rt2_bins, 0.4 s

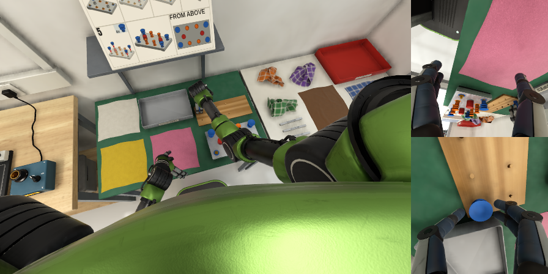R 619 -114 848, -9 1 -100, -99 13 9, 52, tips 0 -35 146, 12 34 147, -12 34 147. L 301 83 882, 12 -32 -94, 94 35 0, 126, tips 0 75 145, 12 -74 147, -12 -74 147. Base. Head -15 69. Camera 87 -14 1730, 35 -9 -93, -26 -97 0

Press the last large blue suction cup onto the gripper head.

0 128 128 126 128 128 128 153 128 130 128 128 127 128 128 126 128 128 128 128 128 128 128 0 128 128 128 128 128 128 128 128 128 128 128 128 128 128
